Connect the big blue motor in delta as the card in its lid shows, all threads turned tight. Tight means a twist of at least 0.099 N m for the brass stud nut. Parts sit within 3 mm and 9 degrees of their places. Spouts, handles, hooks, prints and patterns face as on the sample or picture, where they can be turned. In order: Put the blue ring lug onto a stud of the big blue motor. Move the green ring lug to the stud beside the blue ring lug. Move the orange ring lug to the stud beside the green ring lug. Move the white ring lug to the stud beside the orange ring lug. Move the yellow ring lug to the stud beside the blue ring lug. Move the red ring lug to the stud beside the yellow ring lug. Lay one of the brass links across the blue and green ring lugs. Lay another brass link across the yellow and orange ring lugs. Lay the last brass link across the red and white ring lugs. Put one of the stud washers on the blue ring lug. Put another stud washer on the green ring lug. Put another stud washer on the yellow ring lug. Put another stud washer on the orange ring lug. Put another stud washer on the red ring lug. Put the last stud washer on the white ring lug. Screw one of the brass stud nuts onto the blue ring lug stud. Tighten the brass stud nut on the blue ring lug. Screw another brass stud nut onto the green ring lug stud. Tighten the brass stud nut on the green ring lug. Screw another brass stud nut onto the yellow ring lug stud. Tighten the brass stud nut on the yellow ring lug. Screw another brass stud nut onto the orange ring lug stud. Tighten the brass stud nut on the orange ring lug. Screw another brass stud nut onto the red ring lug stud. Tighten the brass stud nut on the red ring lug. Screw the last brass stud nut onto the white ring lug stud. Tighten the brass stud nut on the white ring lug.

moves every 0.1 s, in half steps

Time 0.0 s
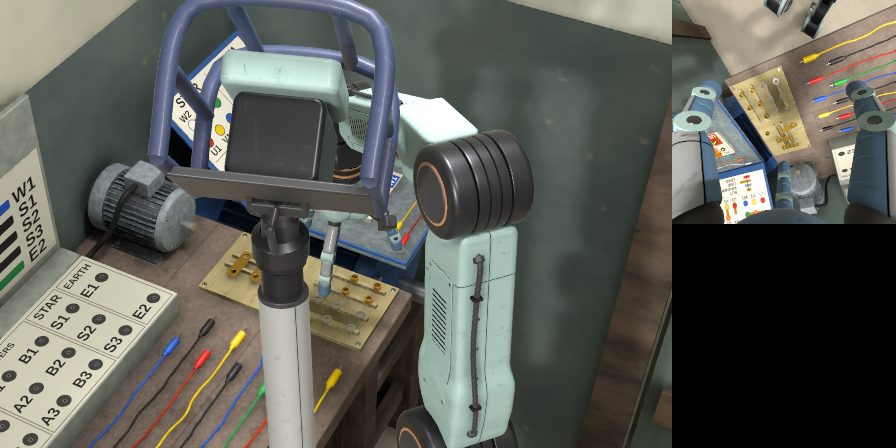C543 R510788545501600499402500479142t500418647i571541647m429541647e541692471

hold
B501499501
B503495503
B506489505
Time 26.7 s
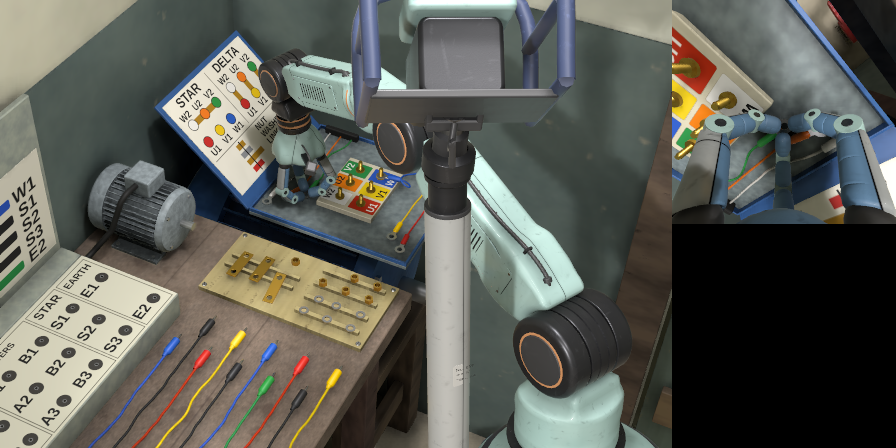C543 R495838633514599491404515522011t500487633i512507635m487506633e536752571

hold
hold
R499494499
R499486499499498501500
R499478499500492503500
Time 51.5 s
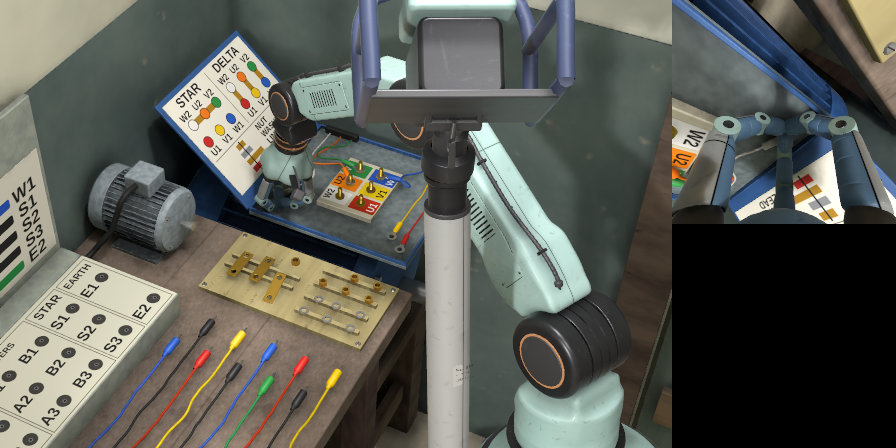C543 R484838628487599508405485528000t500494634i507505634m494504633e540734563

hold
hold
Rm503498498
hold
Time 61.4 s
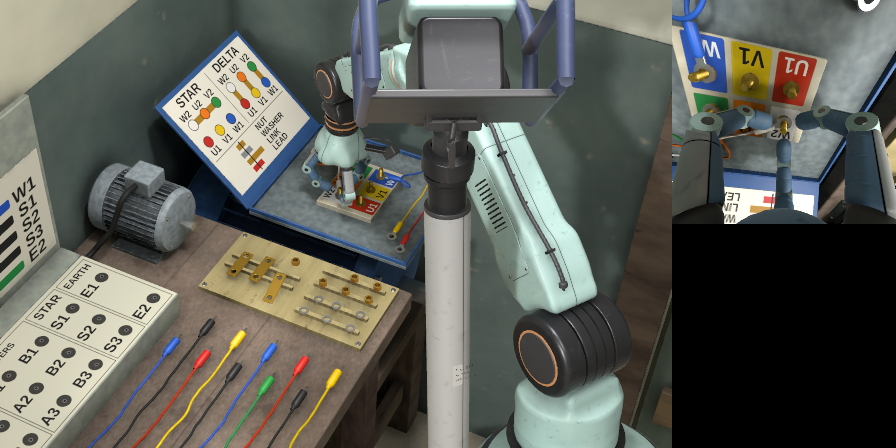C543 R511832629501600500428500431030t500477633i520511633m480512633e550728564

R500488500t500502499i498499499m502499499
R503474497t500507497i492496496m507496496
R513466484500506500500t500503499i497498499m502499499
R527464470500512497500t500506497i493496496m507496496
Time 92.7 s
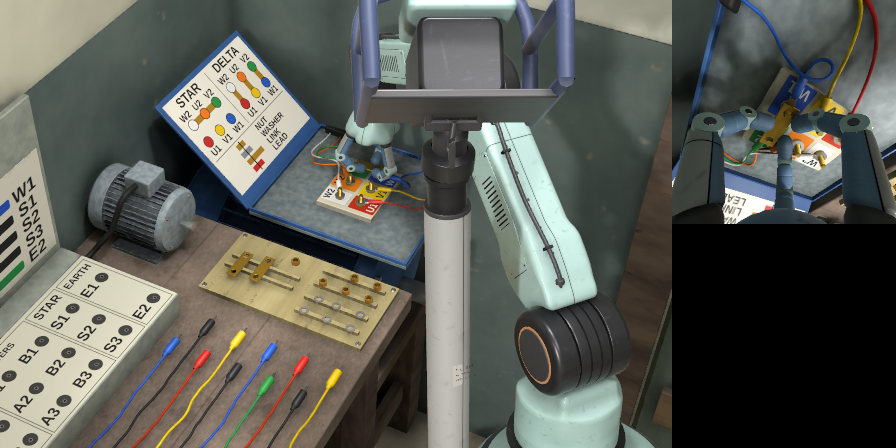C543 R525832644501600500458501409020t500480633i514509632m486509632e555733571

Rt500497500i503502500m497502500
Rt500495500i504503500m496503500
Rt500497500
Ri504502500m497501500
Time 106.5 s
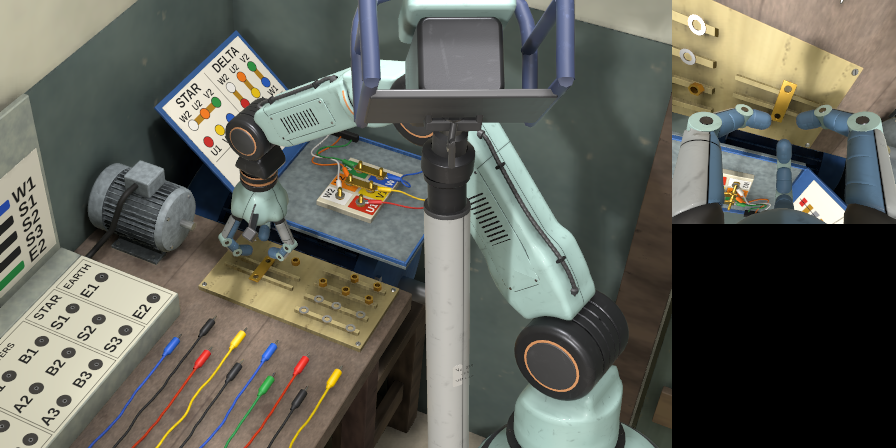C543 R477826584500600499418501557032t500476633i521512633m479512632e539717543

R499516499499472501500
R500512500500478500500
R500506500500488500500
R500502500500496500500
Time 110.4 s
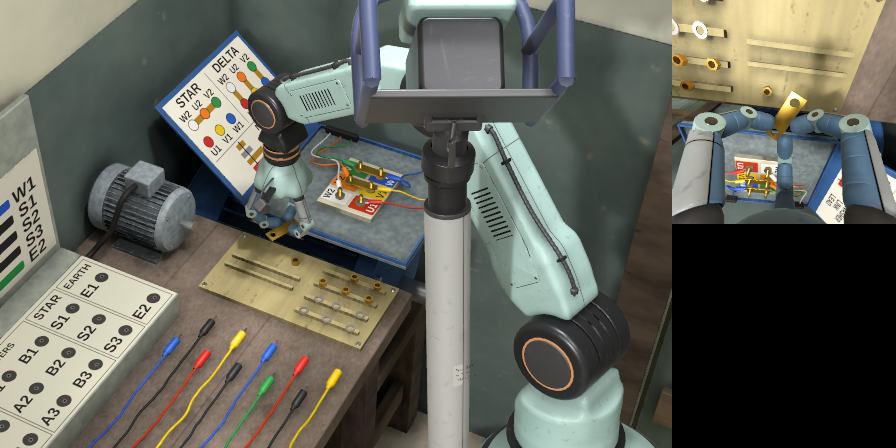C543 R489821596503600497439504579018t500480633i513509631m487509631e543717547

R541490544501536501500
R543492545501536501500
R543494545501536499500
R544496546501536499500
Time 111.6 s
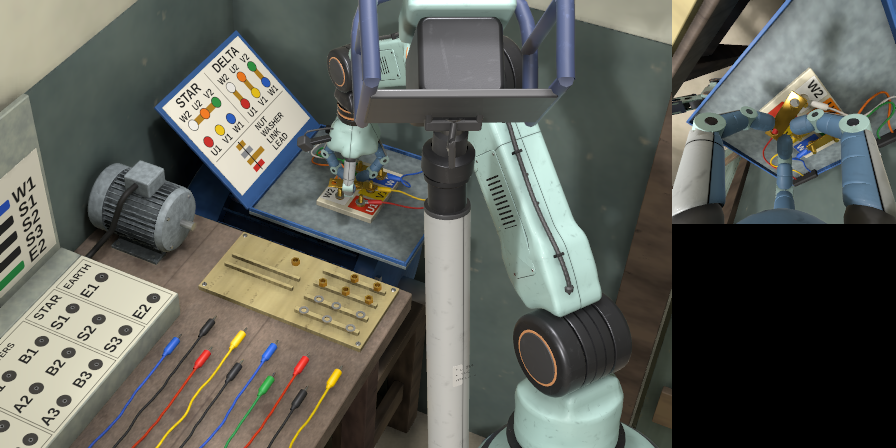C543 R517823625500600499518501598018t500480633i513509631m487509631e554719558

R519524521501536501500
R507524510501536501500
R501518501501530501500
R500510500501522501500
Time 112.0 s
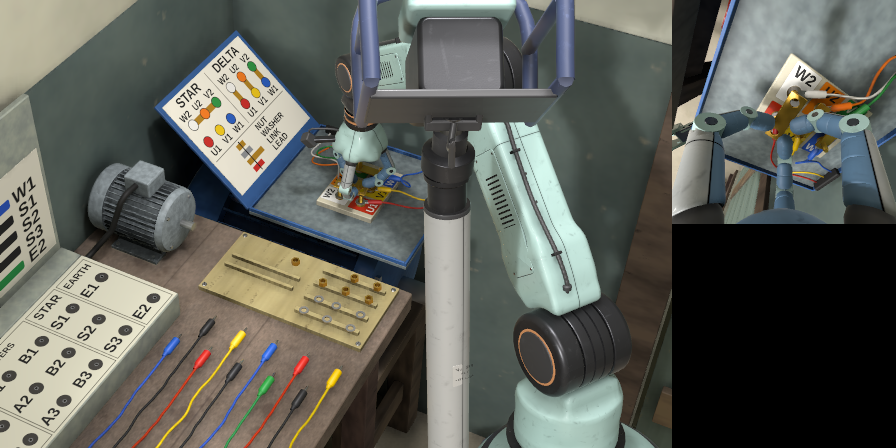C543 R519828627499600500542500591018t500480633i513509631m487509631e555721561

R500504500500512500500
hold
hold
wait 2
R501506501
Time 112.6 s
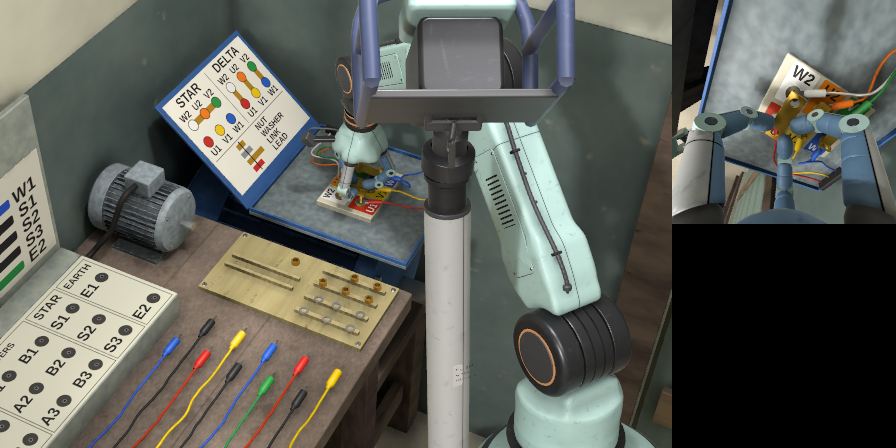C543 R518828627499600500545500589018t500480633i513509631m487509631e555722561

R501510501
R501512501500498500500
R500512500
R500512500
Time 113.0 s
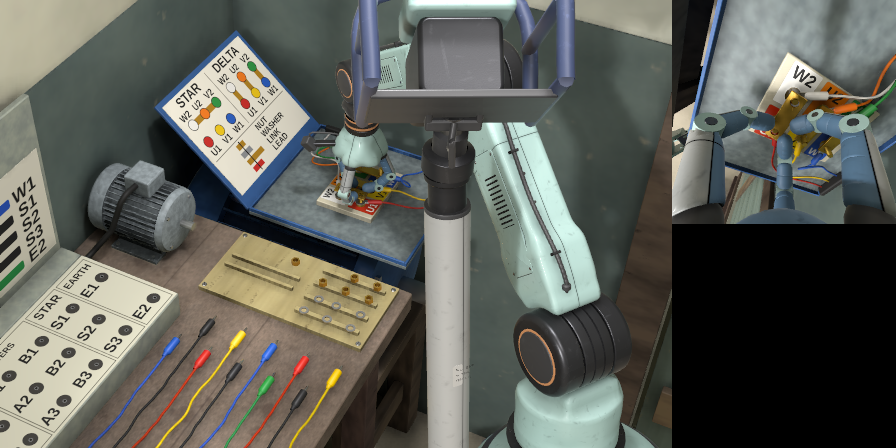C543 R519831627499600500544500590018t500480633i513509631m487508631e554723562

R500510500
hold
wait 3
Rt500500499i503500501m497500501
Rt500497499i506503501m493503501
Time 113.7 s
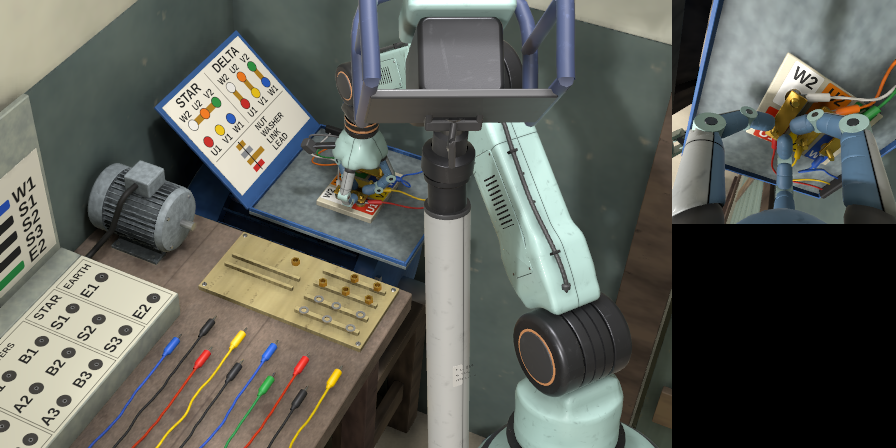C543 R519832627499600500544500590018t500480633i513509631m487509631e554723562

Rt500496500i508503502m492503502
Ri506503501m494503501
hold
hold
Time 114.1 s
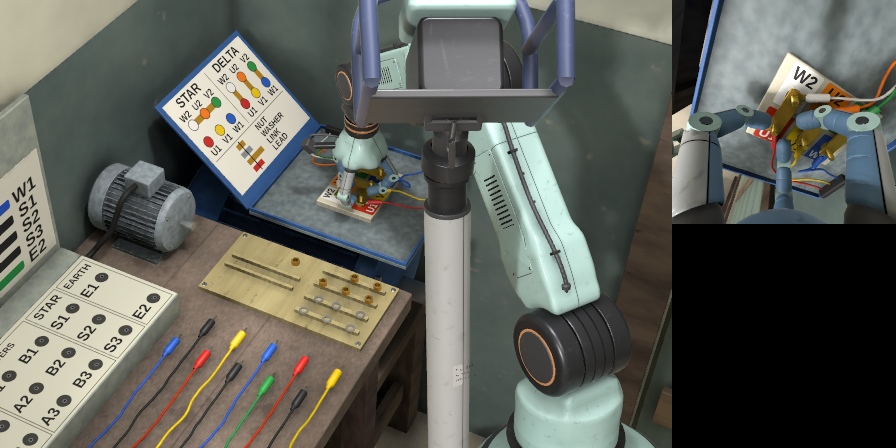C543 R519832627499600500544500590032t500476633i521512633m479512632e554723562

hold
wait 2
R500488500t500503499i498499499m502499499
R499474496t500509496i490494495m509495495
R498462479500504500500t500503499i497498499m503498499
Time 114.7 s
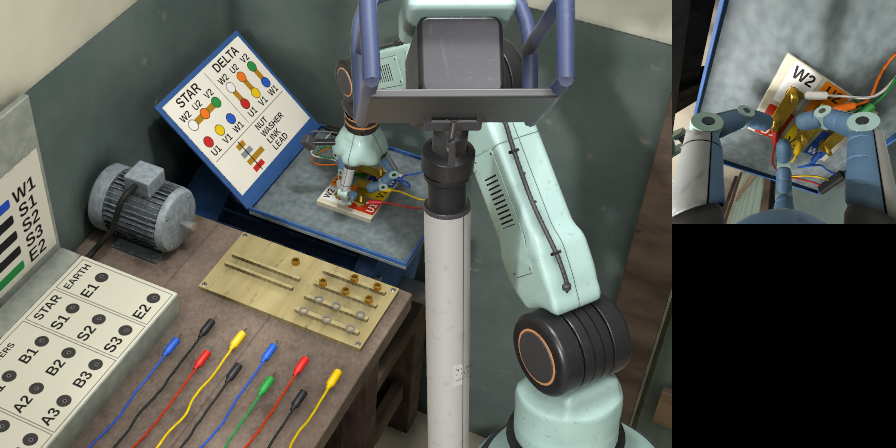C543 R519829627499600500544500590026t500480631i518510631m482510631e555722561

R495456456500508500500t500508496i490494494m510494494
R490460431500512500500t500499501i499499501m501500501
R487470411499516501500t500504498i493496496m507496497
R486480400499518501500t500496503i505503504m495503504
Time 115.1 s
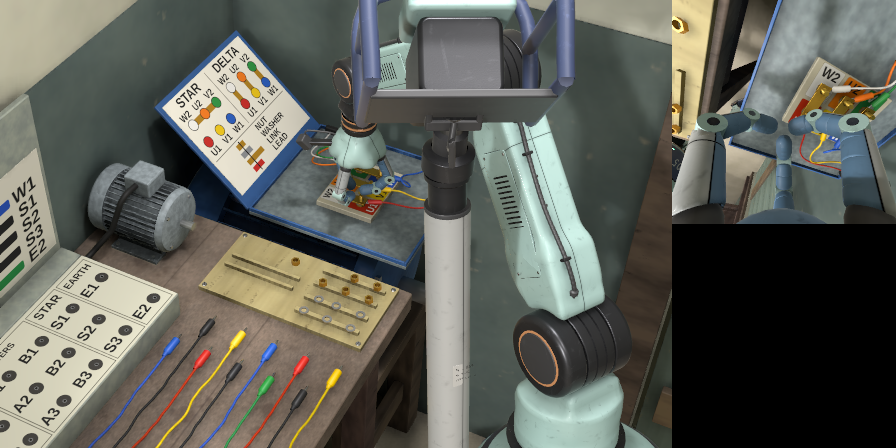C543 R517821613499600501552500585013t500484630i512507629m488507629e557712550

R486486400499518499500
R486492400499516499500
R485498398497516500500m498501502
R486502397499516501500
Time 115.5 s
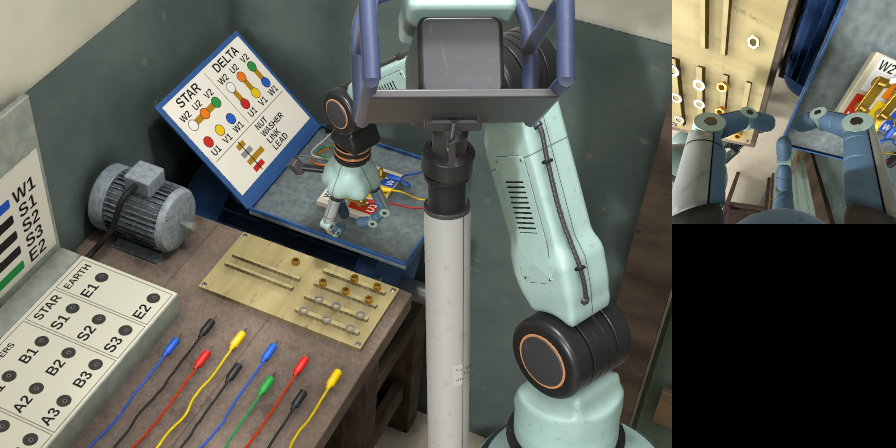C543 R513819590499600501563500578023t500481632i517509632m483510632e560704538

R486504397499516501500
R486510403497518500500
R487516411497518500500
R490520428499516501500
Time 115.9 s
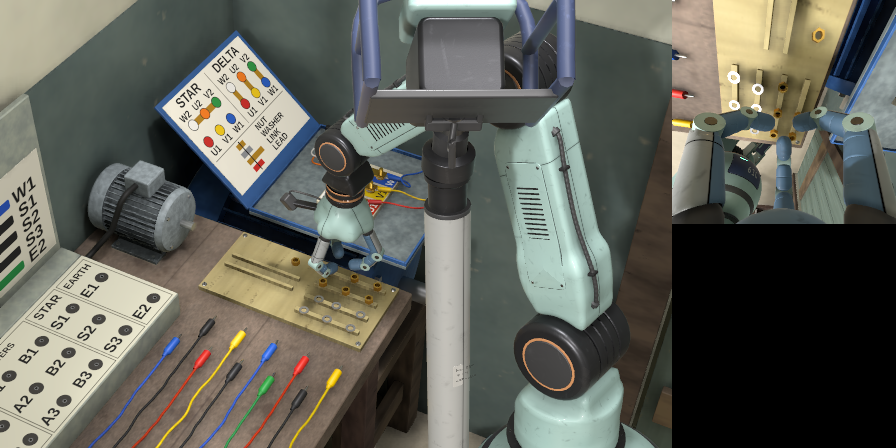C543 R510821569499600501573500569023t500480632i517510632m483510633e562700530

R494524446499516501500
R495526468497516500500
R497522486499516499500
R500518497500514500500
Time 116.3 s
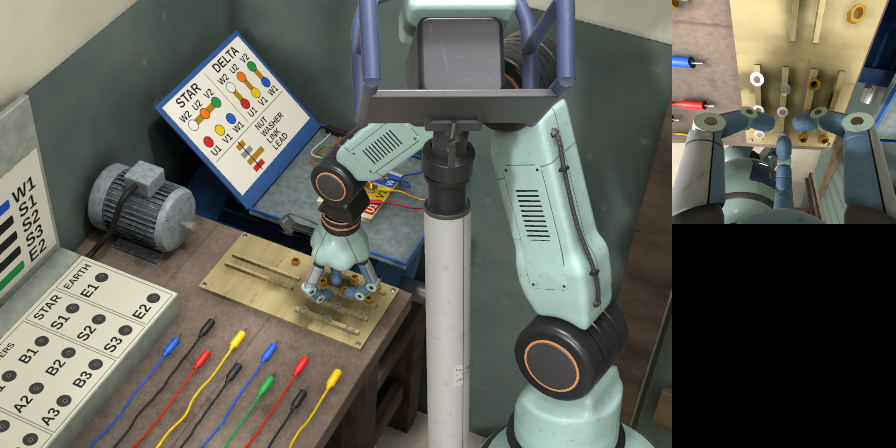C543 R509826561500600501581500559023t500480632i517510632m483510633e560700529

R500512500499510501500
R500506500500506500500
R499502501500502500500
R500500500
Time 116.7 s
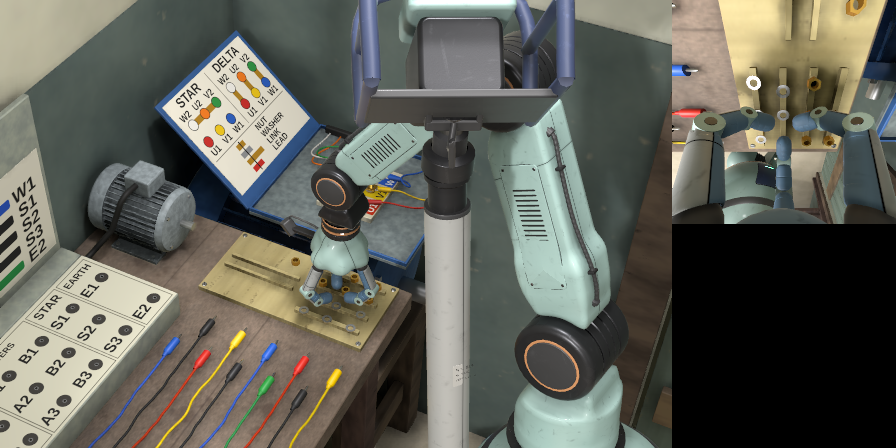C543 R509828561499600500584500555023t500480632i517510632m483510633e559700530

hold
hold
hold
R500508500
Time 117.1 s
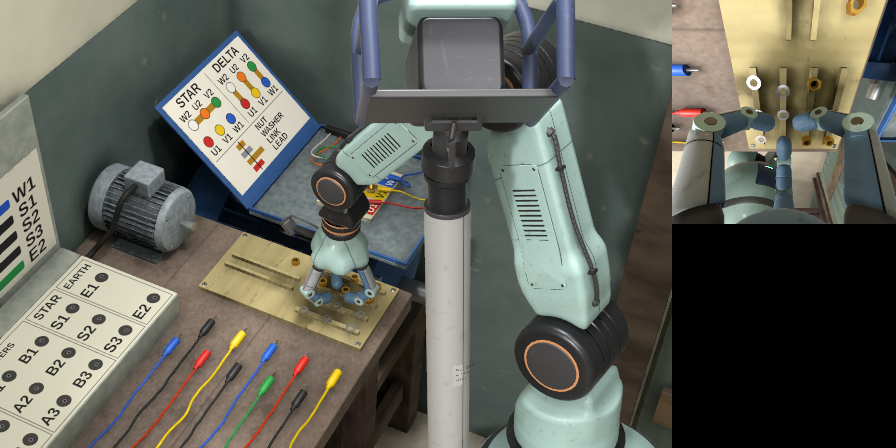C543 R509828561499600500583501555023t500480632i517510632m483510633e559700530

R500516500
R500520500
R500520500
R500518500500502500500
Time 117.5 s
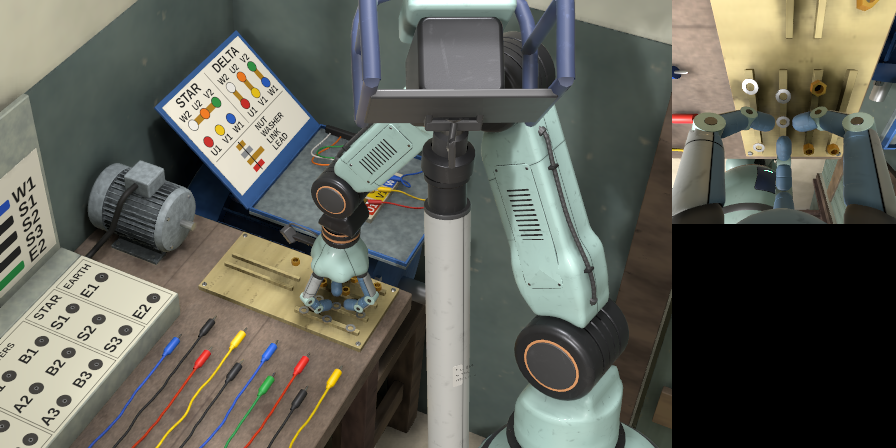C543 R509833561499600500584501555023t500480632i517510632m483510633e557702532

R499514501
R499510501
R500506500
hold
hold
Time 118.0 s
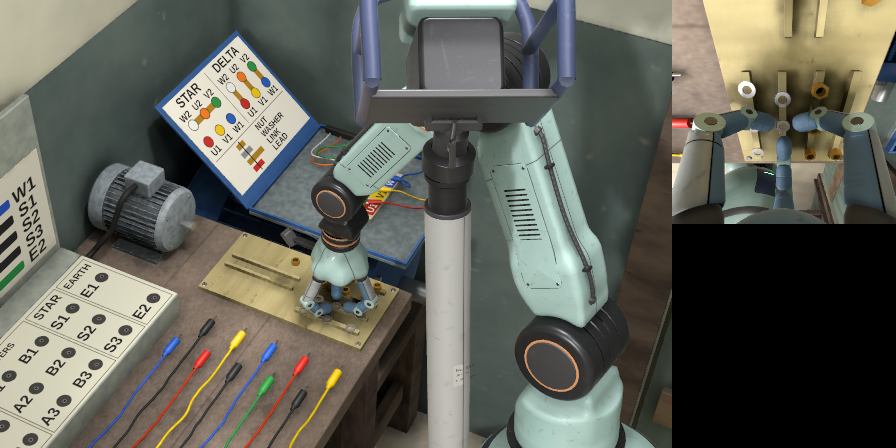C543 R509834561499600500584500554023t500480632i517510632m484509632e556703533

Rt500506500i496498500m503498501
R499500499
Rt500505500i496498500m503498501
Rt500504500i496498500m504498500
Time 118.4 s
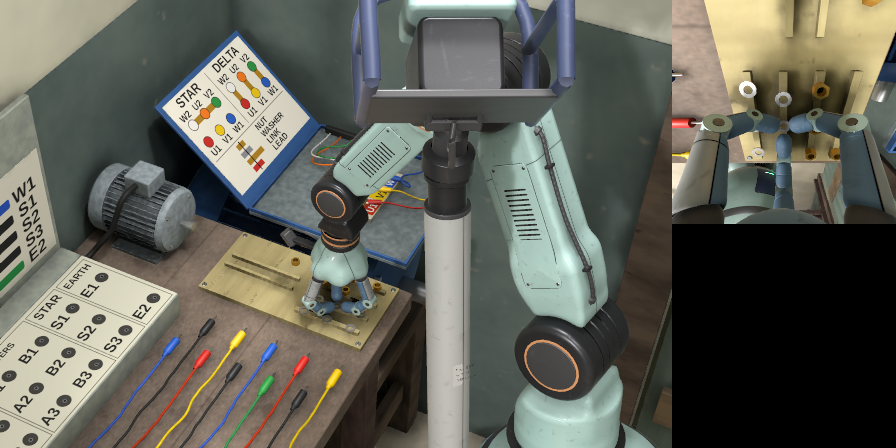C543 R509834560499600500584500554013t500486632i513508632m487507632e556703533

Rt500504500i496498500m504498500
Rt500504500i496498500m504498500
Rt500500499i499499499m501500500
Rt500502497i496497496m503498497
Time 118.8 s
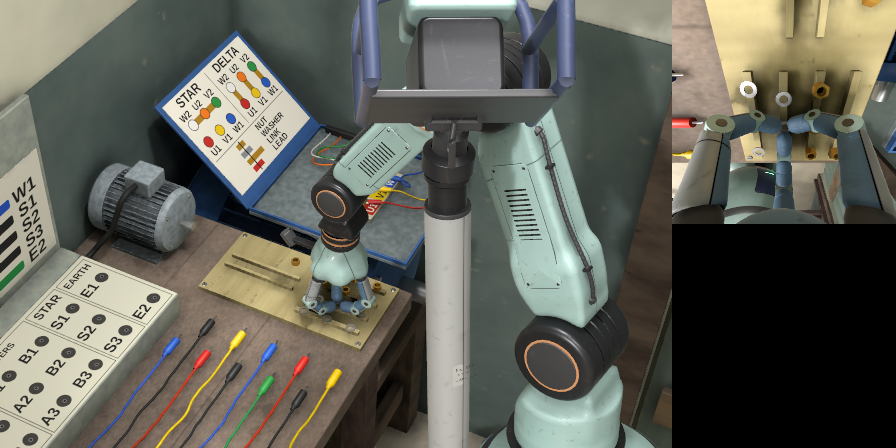C543 R509834560499600500584501554010t500488633i512507633m489507633e556703533

Rt500503497i495497496m504497496
hold
Rm504498498
R500494500
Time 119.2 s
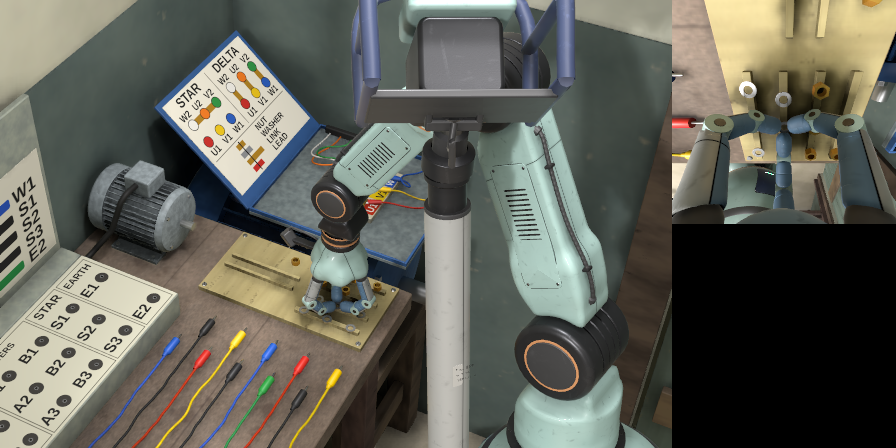C543 R509834560499600500584500554010t500488632i511507633m488507632e556703533

R500484503
R500476506
R504470513
R509466534
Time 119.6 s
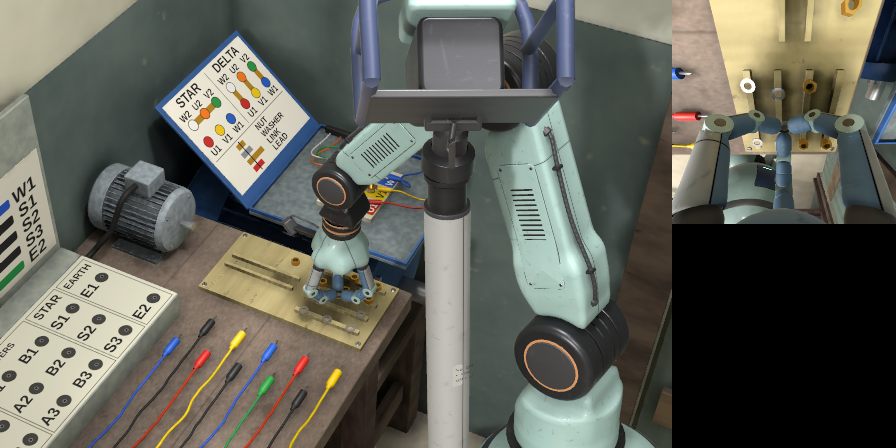C543 R510828563499600500584501554010t500488632i511507633m488507632e559701531

R515466556
R518470579
R522476595
R525482600
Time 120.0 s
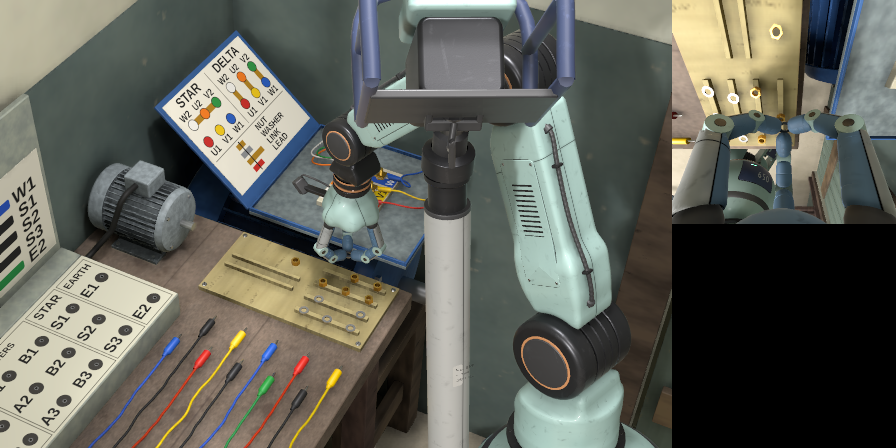C543 R514822581499600500584501554010t500488632i511507633m488507632e561701534

R525486600
R525490603
R525494603
R525498603
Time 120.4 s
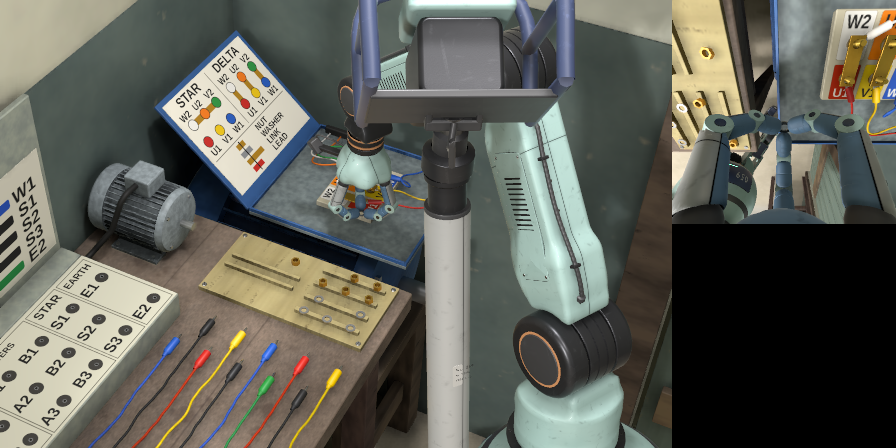C543 R520820604499600499584501554010t500488632i511507633m488507632e560706543

R523500602
R523502604
R525506603
R525512600
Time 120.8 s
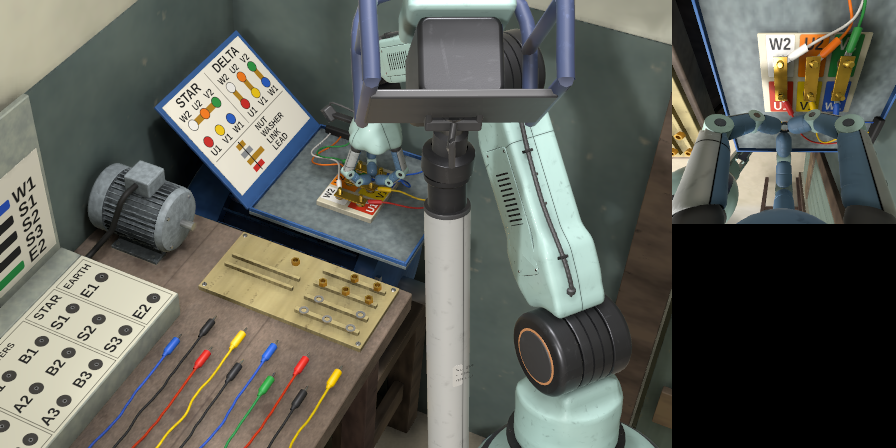C543 R525821627499600499584501554010t500488632i511507633m488507632e559715556

R521516593503500500500
R518518576
R515522559t500502499m505498497
R507524535
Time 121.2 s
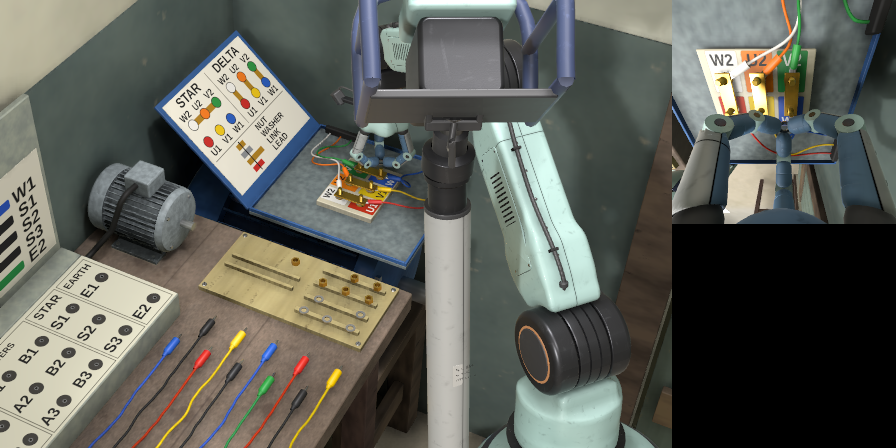C543 R529825642499600500584501554010t500488632i511507633m488507632e559727567

R504524516
R501518504
R500510500
hold
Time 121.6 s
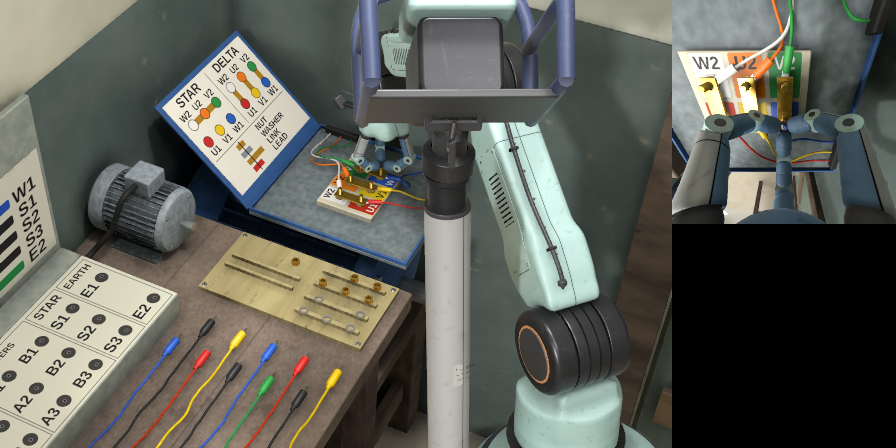C543 R529829643499600500584501554010t500488633i512507633m489506632e558729569

R500502500
hold
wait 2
R500504500
R501506501
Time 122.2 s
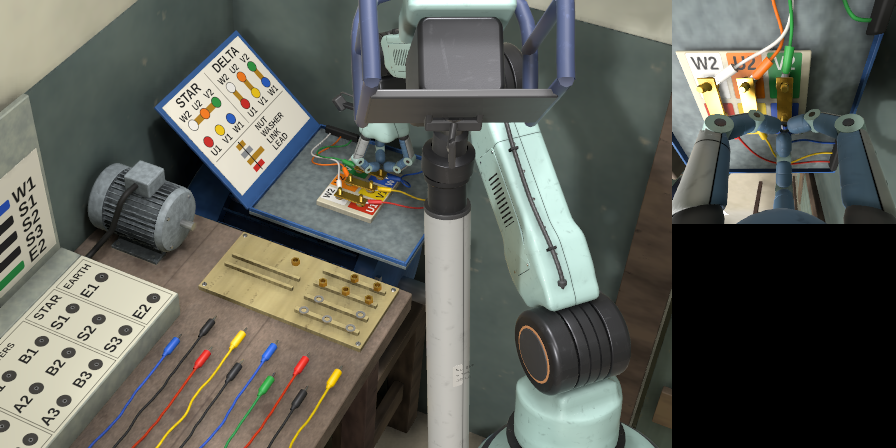C543 R530829643499600500584501554010t500488633i512507633m489506632e558729569

R503508500
R501508499
R500508500
R500508500
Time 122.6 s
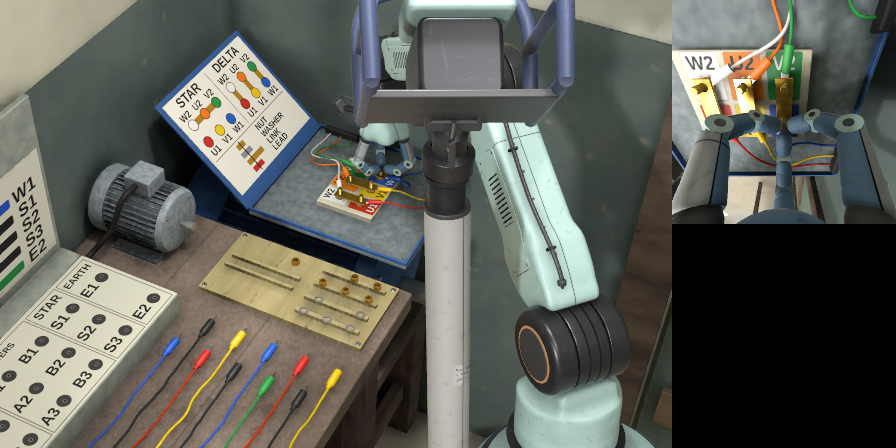C543 R530831643499600500584501554010t500488633i512507633m489507632e558730570

hold
hold
hold
Rt500501499i498499498m502499498
Rt500500499i499500500m501500500
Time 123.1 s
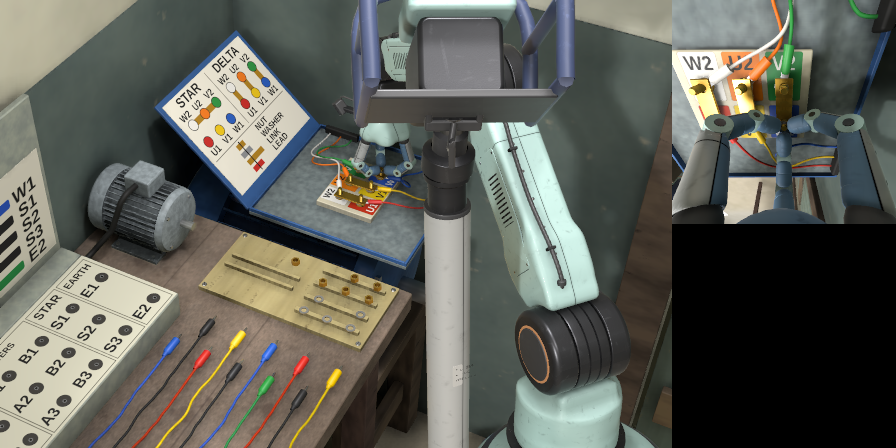C543 R530831643499600500584501554010t500487633i512506633m489507632e558730570

Rt500498500i502501500m498501500
Rt500495500i504502500m496502500
Rt500494500i505503500m495503500
hold
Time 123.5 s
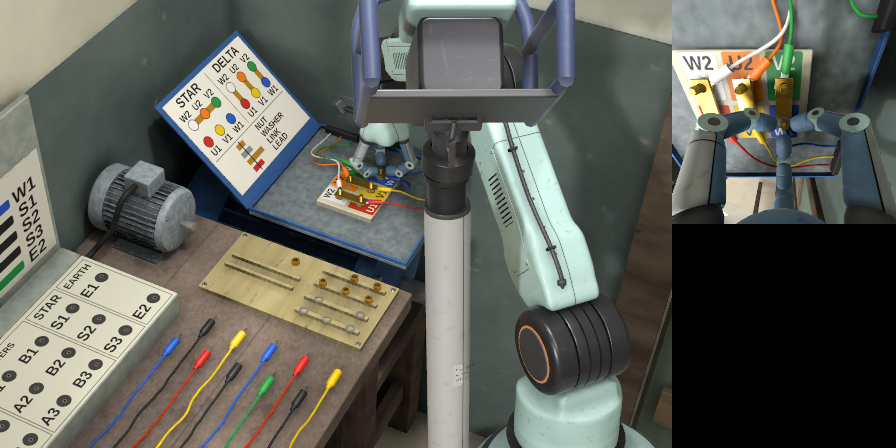C543 R530831643499600500584501554019t500482632i515509633m485509632e558730570

hold
hold
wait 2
R500486500
R499474496
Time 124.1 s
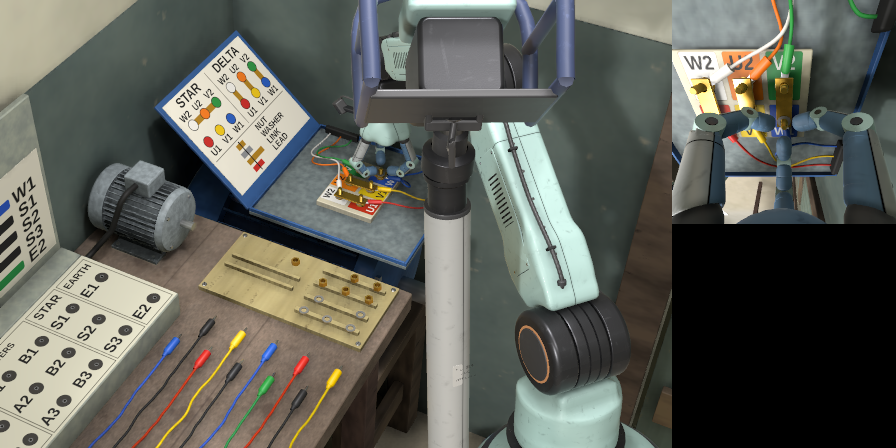C543 R530830643499600500584501554022t500481632i517510633m484510632e558730570

R491466475
R481464453
R473466431
R467474414
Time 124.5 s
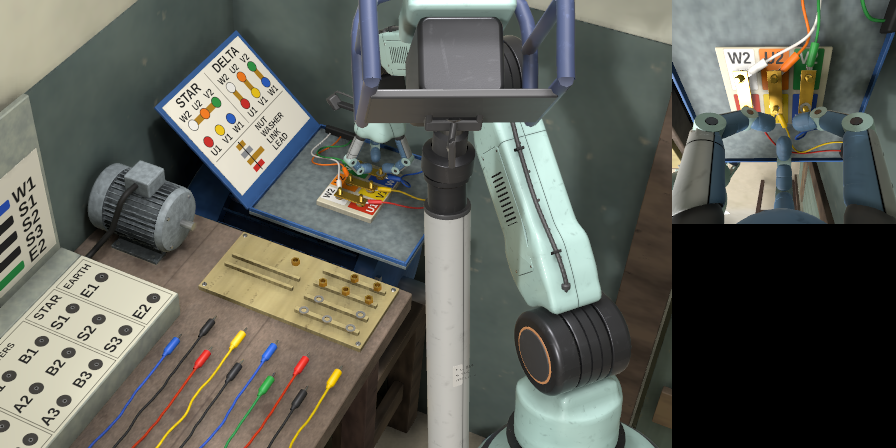C543 R526823634499600501584501554022t500481632i517510633m484510632e558721562

R464480406
R461486403
R462490404
R462494404
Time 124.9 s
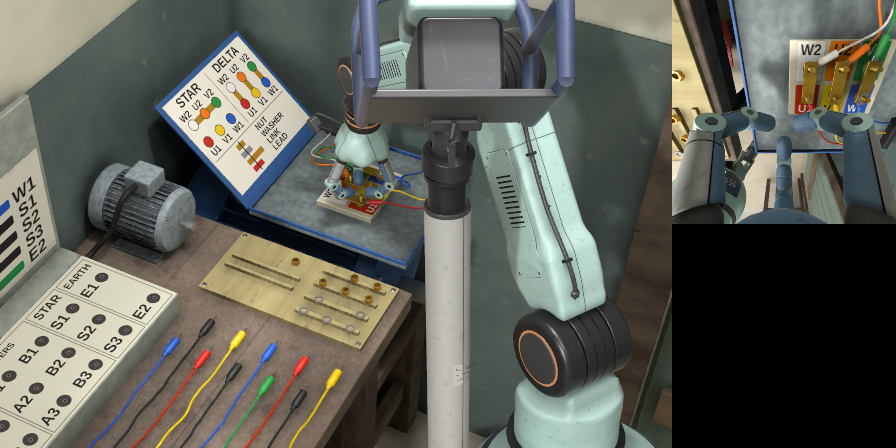C543 R518819613499600501584500554022t500481632i517510633m484510632e558711549

R462496404
R464498403
R462500401
R462502401
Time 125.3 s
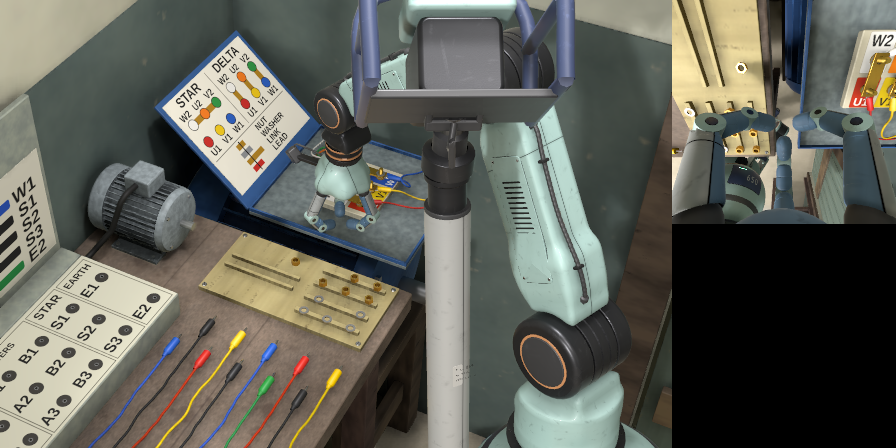C543 R509819591499600501584500554022t500481632i517510633m484510632e558705539

R462504404
R462508404
R464512408
R467514414
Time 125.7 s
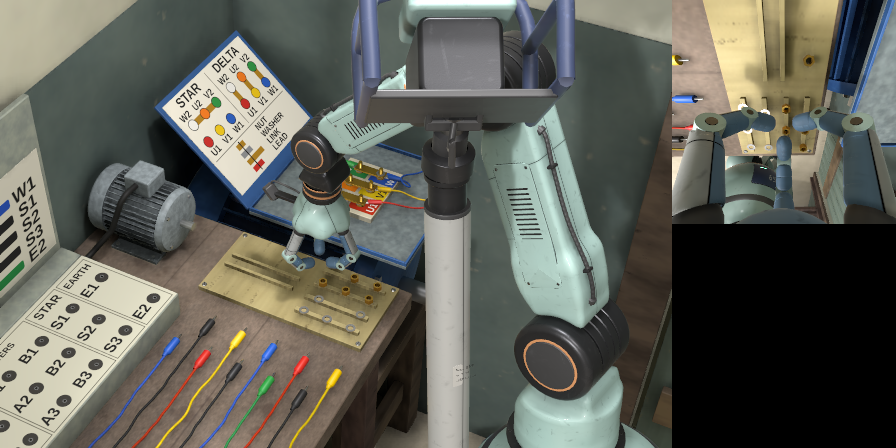C543 R501821570499600501584500554022t500481632i517510633m484510632e557702532

R474518429
R480522446
R487524470
R494522486
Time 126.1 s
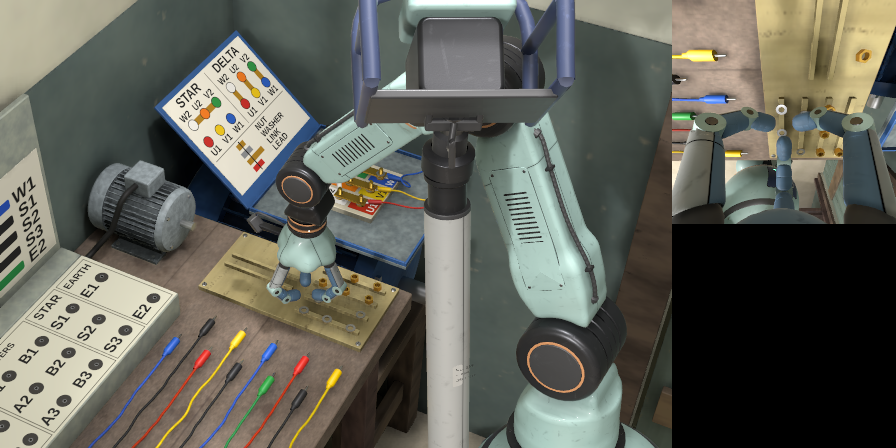C543 R496825558499600501584500554022t500481632i517510633m484510632e554702530

R499518496
R499512499
hold
hold
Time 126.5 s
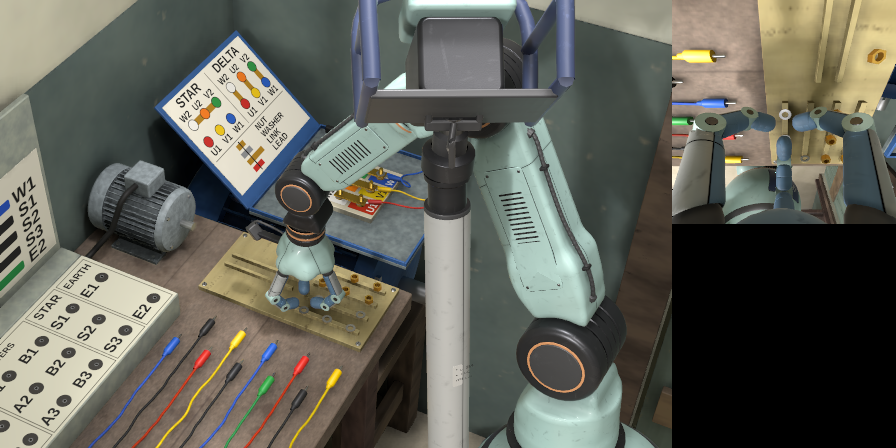C543 R496828557499600501584500554022t500481632i517510633m484510632e552703531

hold
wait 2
R500508503
R501516504
R500522503
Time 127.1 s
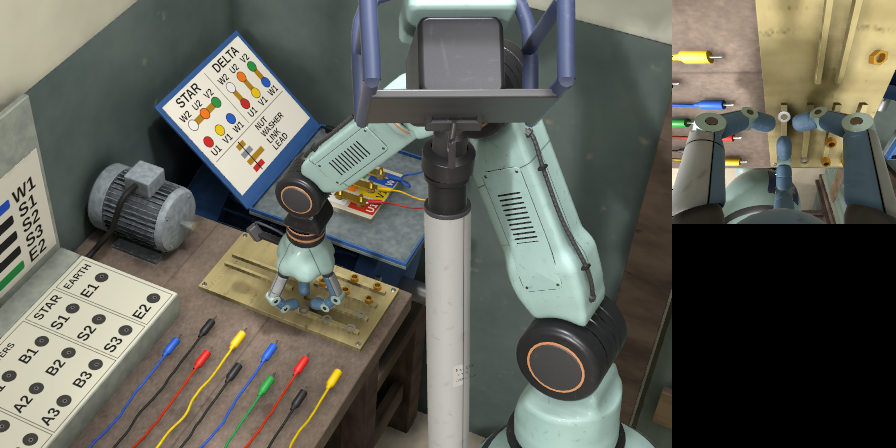C543 R496829558499600501584500554022t500481632i517510633m484510632e551704532

R499522501
R500518500
R501514501
R500510500
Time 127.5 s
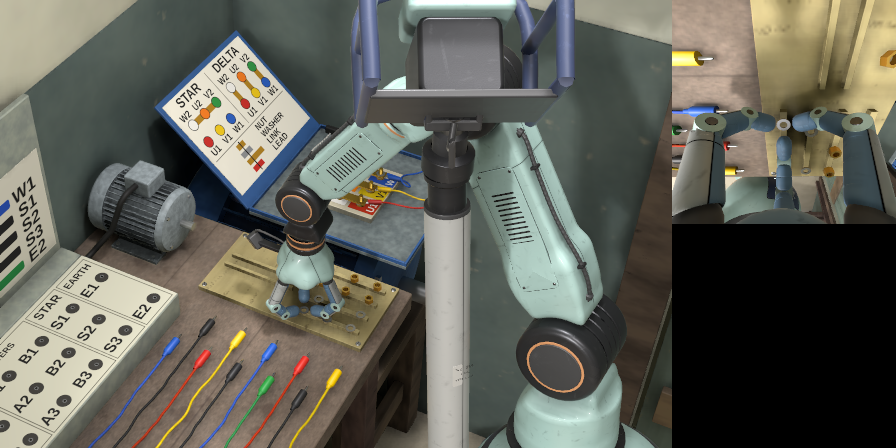C543 R496834558499600501584500554022t500481632i517510633m484510632e549706533

R500506500
Rm499500501
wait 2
Rt500505500i496497500m503498501
R500500500
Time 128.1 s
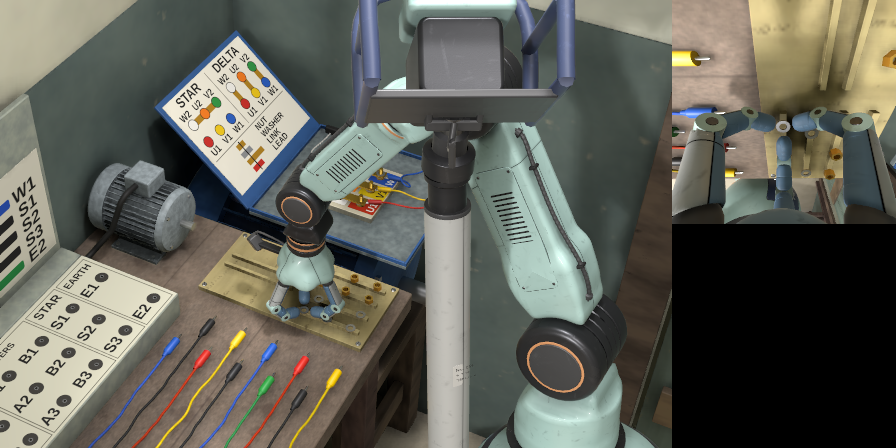C543 R496834558499600501584500554020t500482632i516509633m484509632e549706533

Rt500504500i495497500m503498501
Rt500504500i495498499m504498500
Rt500504500i495498499m504498500
Rt500504500i496498500m504498500
